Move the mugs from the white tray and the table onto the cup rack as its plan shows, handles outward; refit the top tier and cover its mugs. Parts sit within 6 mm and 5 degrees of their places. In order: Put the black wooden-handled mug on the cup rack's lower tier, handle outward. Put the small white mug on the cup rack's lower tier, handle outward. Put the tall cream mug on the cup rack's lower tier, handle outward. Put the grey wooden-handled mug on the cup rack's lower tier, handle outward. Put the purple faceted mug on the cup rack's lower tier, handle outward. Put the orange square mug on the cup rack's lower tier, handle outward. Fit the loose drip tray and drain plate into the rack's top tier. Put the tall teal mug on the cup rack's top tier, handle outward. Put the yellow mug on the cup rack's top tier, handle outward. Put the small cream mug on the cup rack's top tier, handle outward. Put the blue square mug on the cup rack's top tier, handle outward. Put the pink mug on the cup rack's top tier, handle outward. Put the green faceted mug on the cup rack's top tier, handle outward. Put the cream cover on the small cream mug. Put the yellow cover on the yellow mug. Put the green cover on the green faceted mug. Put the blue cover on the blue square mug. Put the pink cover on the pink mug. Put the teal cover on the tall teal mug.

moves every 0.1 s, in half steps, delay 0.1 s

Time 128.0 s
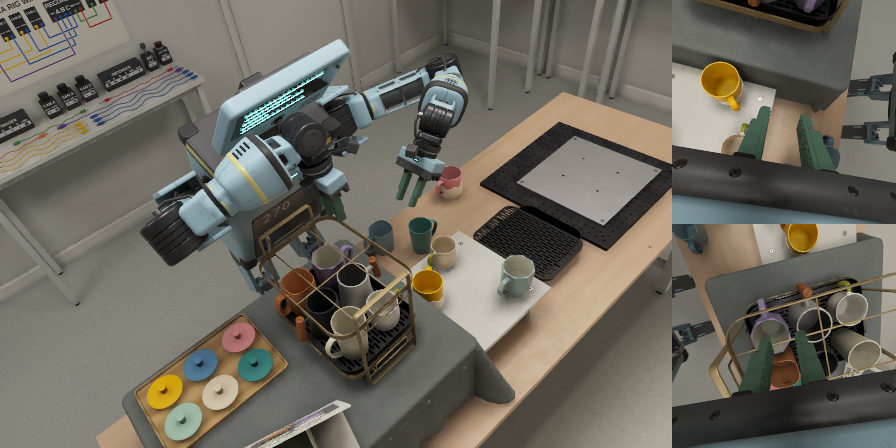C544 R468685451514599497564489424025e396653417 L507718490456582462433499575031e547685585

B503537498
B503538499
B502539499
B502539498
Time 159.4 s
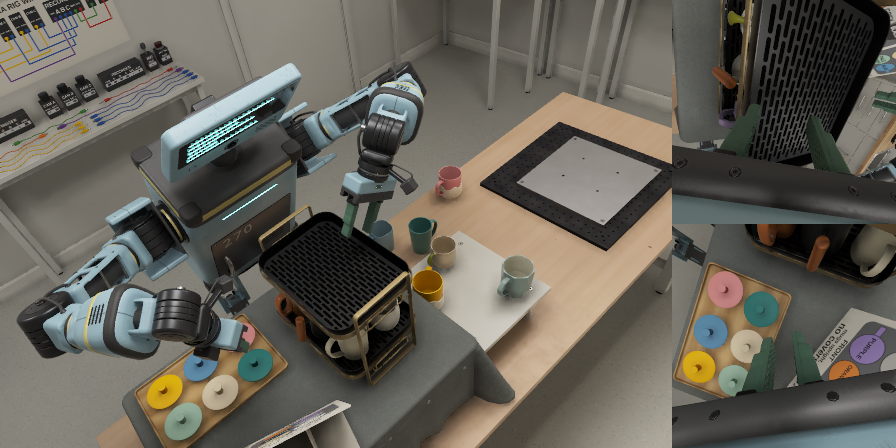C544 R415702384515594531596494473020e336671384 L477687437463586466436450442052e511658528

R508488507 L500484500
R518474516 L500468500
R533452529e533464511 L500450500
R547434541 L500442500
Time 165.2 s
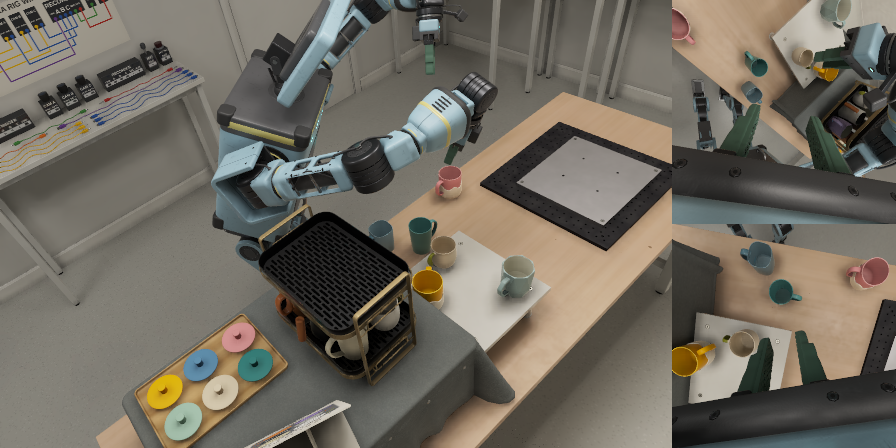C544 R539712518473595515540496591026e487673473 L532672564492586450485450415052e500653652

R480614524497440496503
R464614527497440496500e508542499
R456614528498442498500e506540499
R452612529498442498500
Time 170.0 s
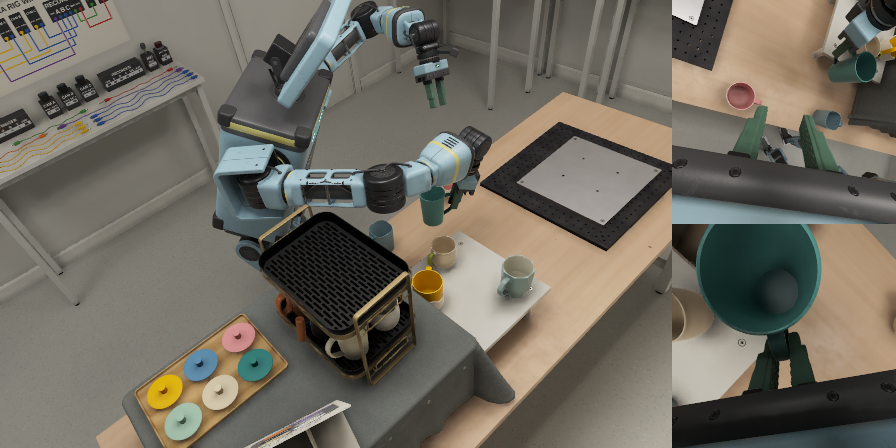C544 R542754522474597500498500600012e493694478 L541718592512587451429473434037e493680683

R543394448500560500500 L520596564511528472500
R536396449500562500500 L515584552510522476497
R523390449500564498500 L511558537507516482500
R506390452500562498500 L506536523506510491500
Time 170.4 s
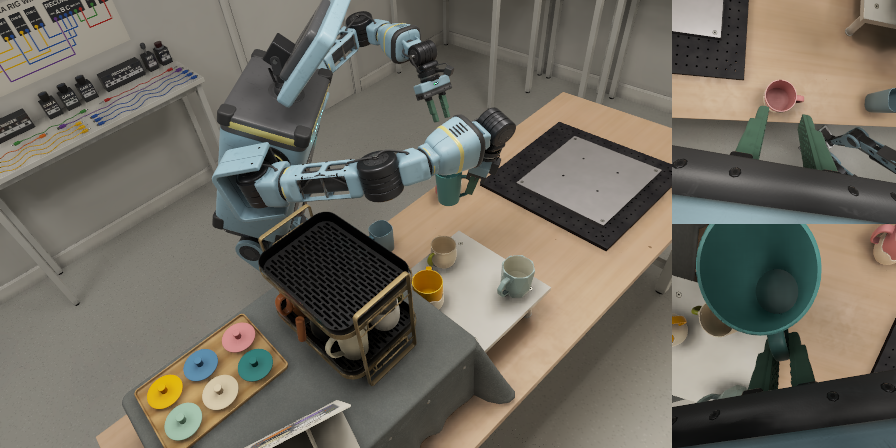C544 R551731510477597512544500590012e492683478 L545740606521587454414495450034e486690691

R490384453500564498500 L504516511503506495500
R478386455500566500500
R472384456500568500500e457438455 L500500500
R470384457500566500500e453438462
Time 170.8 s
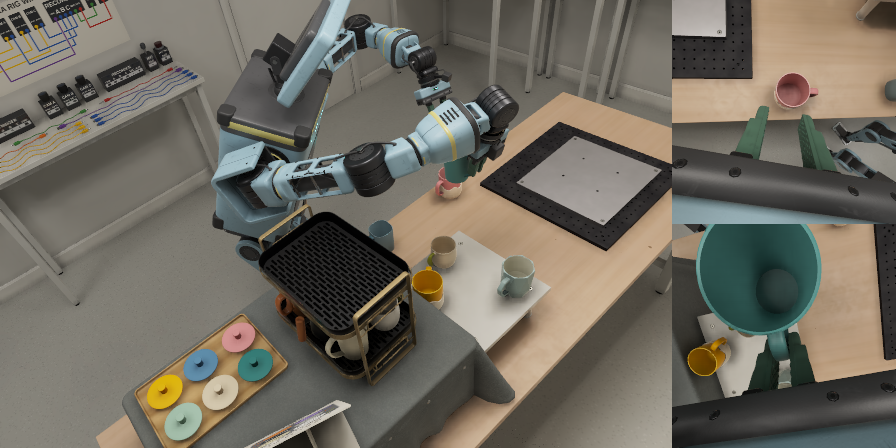C544 R550706500486597521581499559012e486672470 L546745609523587455411500455034e485692693

R470384455500566500500e452440470
R471388454500566500500
R474396458500560500500
R478414467500550500500
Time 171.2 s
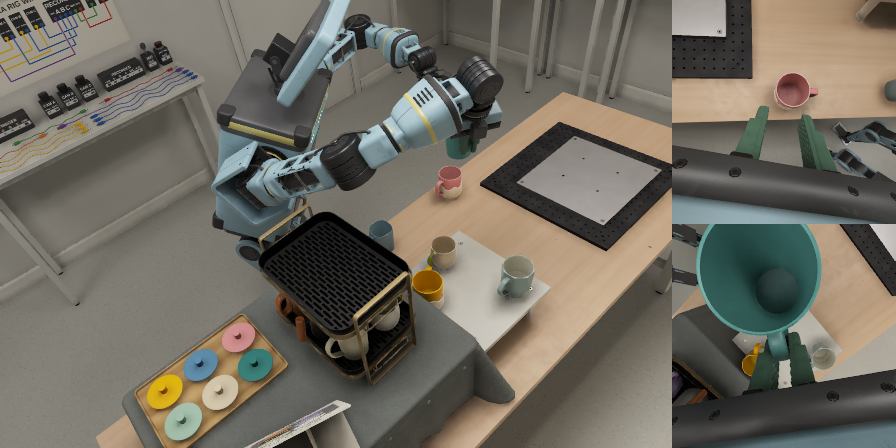C544 R543680490498597526599499513012e476658463 L546745609523587455411500455034e485692693

R486438476500536500500
R491460485500522500500
R497484492498510500500
hold
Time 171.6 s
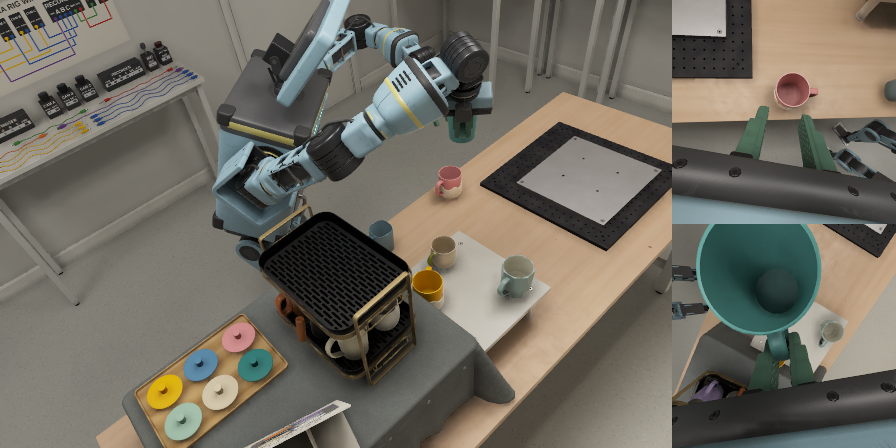C544 R540666485505597525599499484012e471652463 L546745609523587455411500455034e485692693

R500500500
hold
hold
B500497496
B500493489
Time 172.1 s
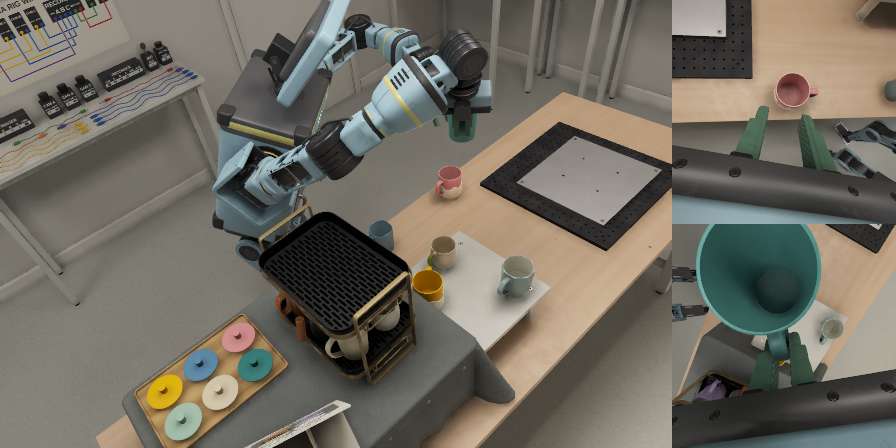C544 R540666484505597524599499483012e471652463 L546745609523587455411500455034e485692693

R499500496502500500500 B500488482
B500484475
B500479468
B500475462
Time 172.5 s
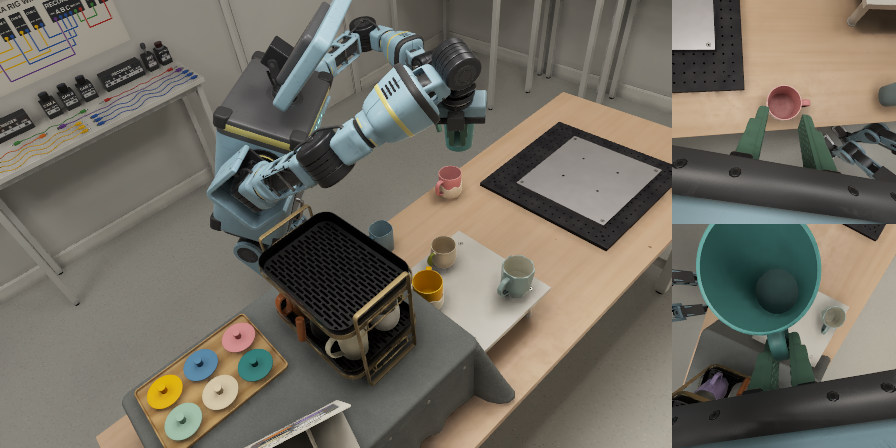C544 R534666473506597524598499478012e465652456 L548745598520587454409500459034e490692684

B500472456
B499469451
B499467448
B499465445
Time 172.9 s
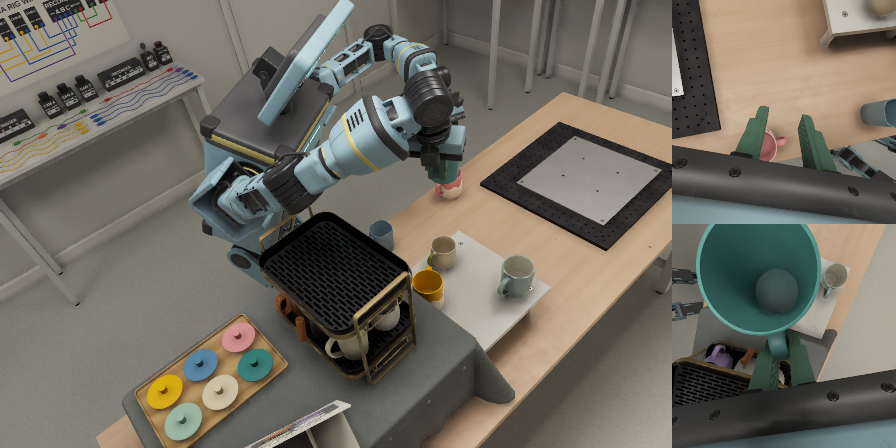C544 R519666446510597524594499465012e448652438 L548745568514587452404500472034e503692661

B499463443
B499462441
B499463442
B498464443
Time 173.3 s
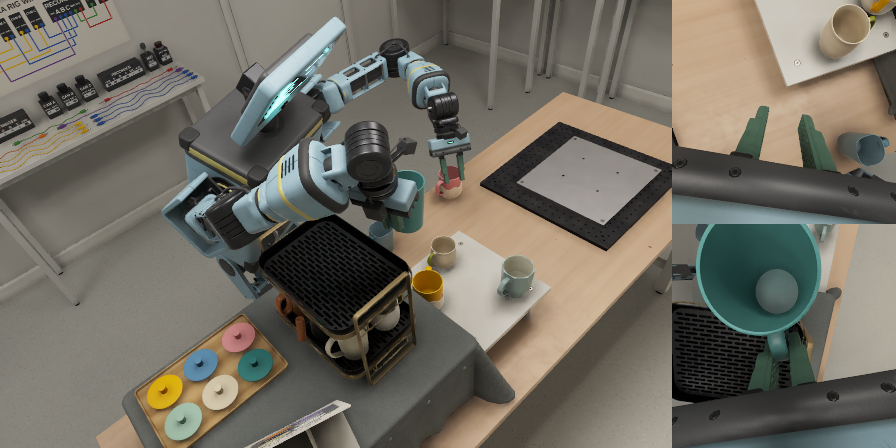C544 R493666414514597522587499450012e421652418 L543745529506587450401500488034e514692629

B498466446
B499467448
B500469452
B500473457
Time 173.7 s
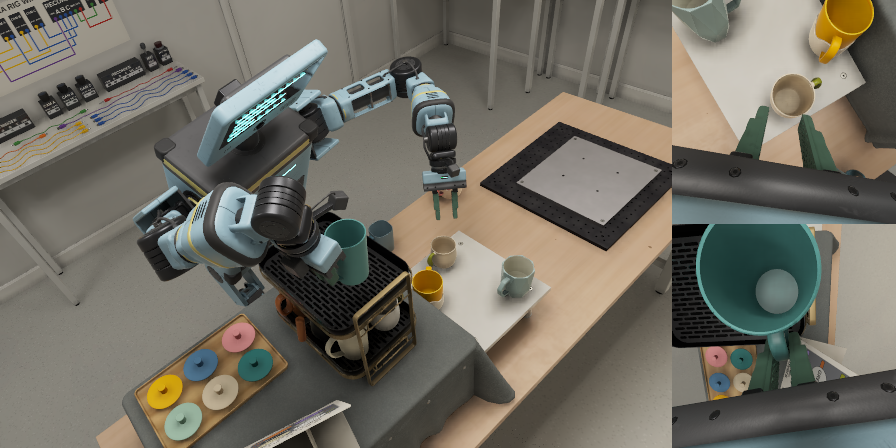C544 R463666388517597519577499436012e393652404 L531745493497587450400500505034e519692596

B500476462
B500480469
B500484476
B500489483
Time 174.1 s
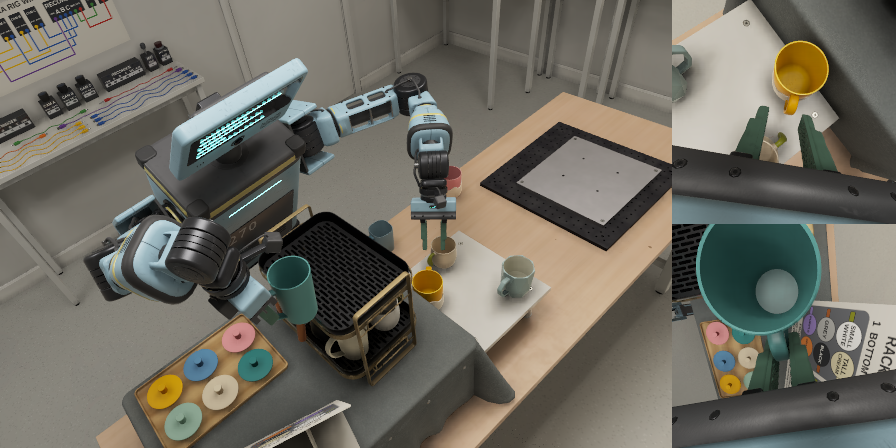C544 R439666373519597517569499428012e372652397 L519745469491587451401500517034e520692573

B500494490
hold
hold
hold
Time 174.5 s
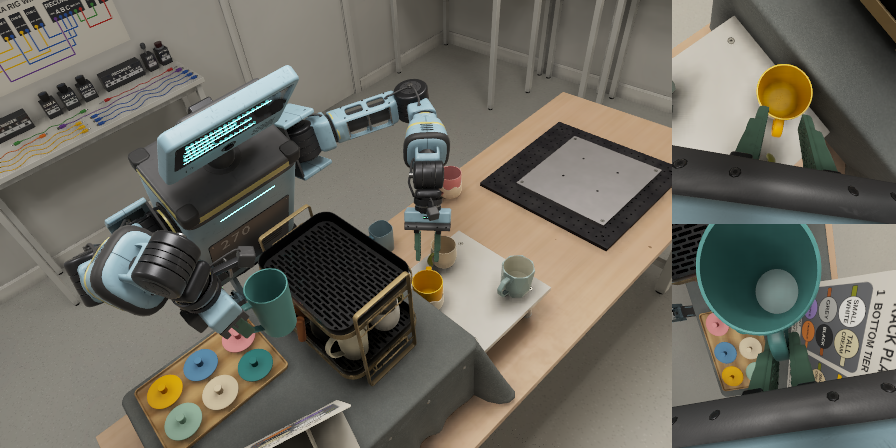C544 R432666369520597516566499425012e365652395 L515745462490587451402500520034e519692566

R500500500
hold
hold
hold
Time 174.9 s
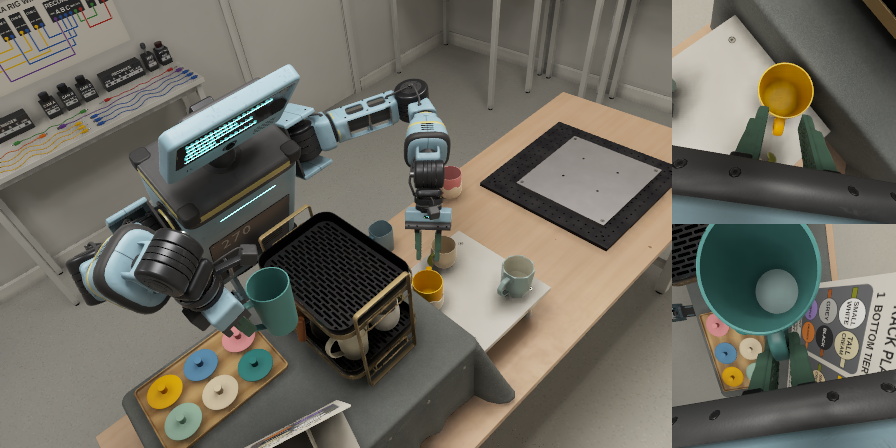C544 R432666369520597516566499425012e366652395 L516745463490587451402500520034e519692566

R503514500
R503532500
R506550500500498500500
R508558499
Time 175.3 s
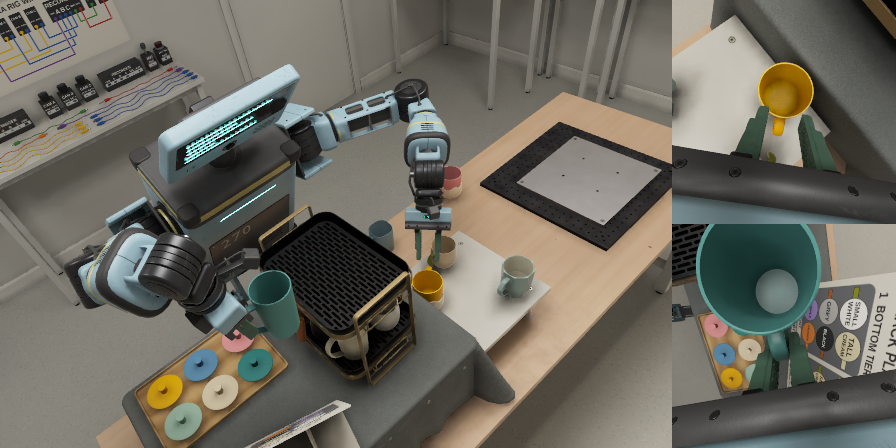C544 R433669369519597516566499425012e364653394 L516745463490587451402500520034e519692566

R508554499
R506538500
R502520501500498500500
hold
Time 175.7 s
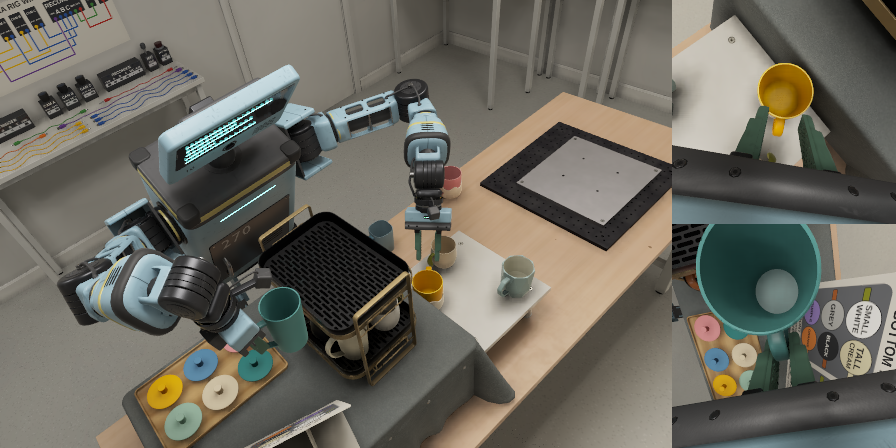C544 R434680369519597516567499426012e360658390 L516745462490587451402500520034e519692566

hold
hold
L500512503
L502528507
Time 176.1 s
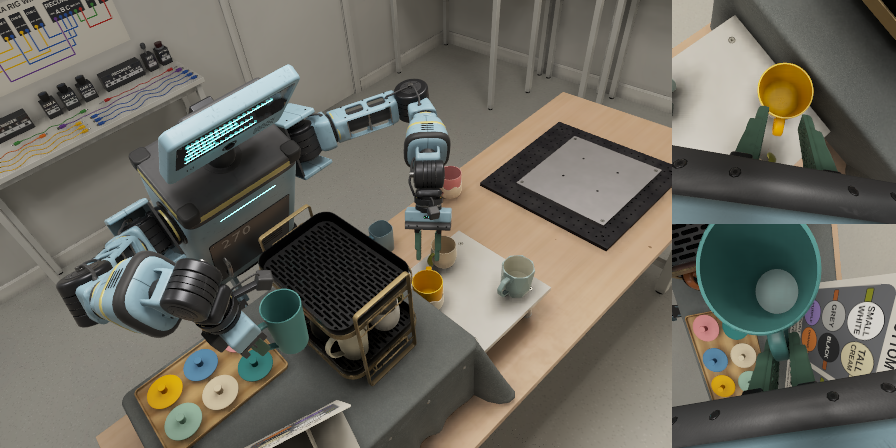C544 R434681369519597516567499426012e360659389 L516745463490587451402500520034e519692566

L504552514500498500500
L505570515500496500500
L504572514500496500500
L502564510
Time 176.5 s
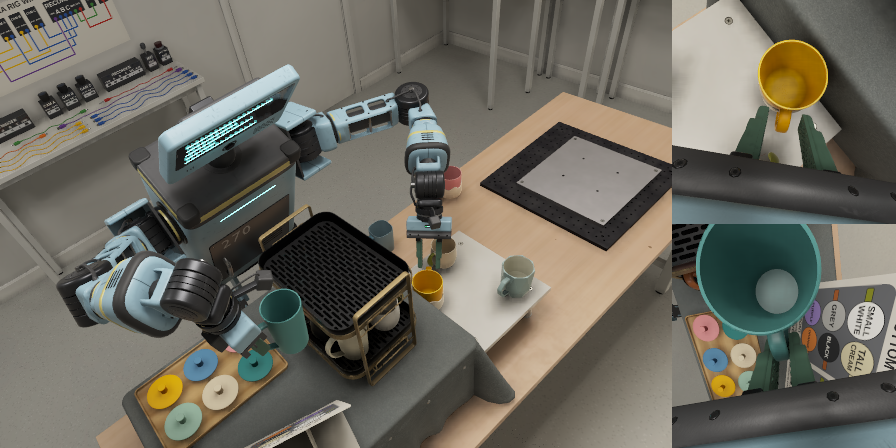C544 R434681369519597516567499426012e360659389 L516757465490587451402500518034e519696568

L502552504
L500538497
L500526494
L500516497
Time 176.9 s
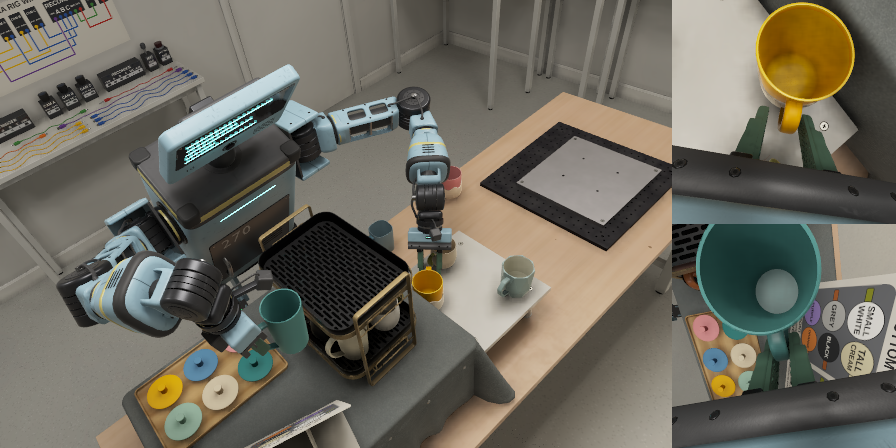C544 R434681369519597516567499426012e360658389 L516768465491587451402500518034e520700566

L498508499
hold
L500500500
L500500500500500500466
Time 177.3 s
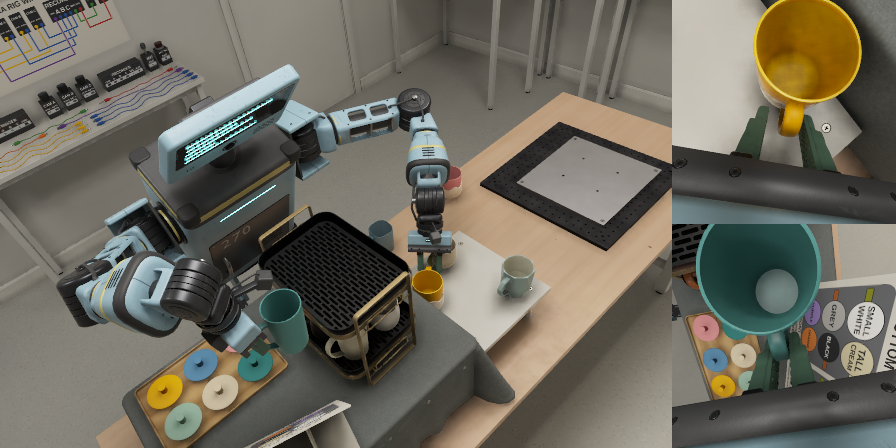C544 R434681369519597516567499426012e360658389 L516769465491587451402500518034e520700566

hold
hold
hold
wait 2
R500500500501500498500 L500492500e500490500
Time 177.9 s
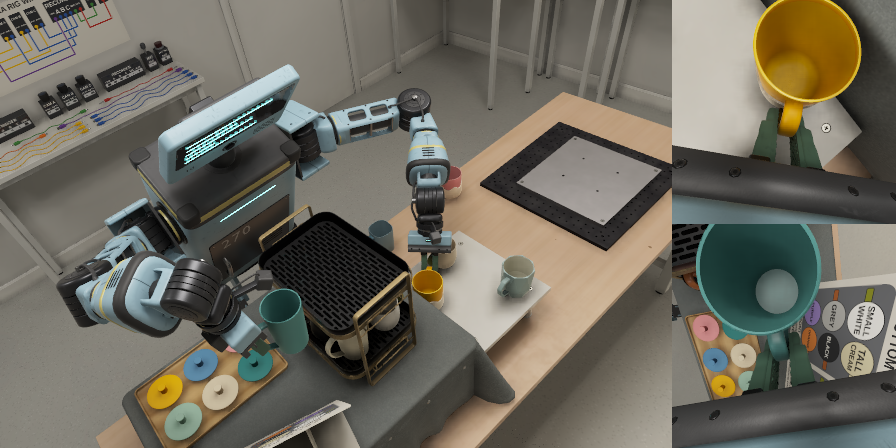C544 R434681369519597516567499426012e360658389 L516769465491587451402500518014e520700566

L500482500
L500462500
L500442500
L501416498
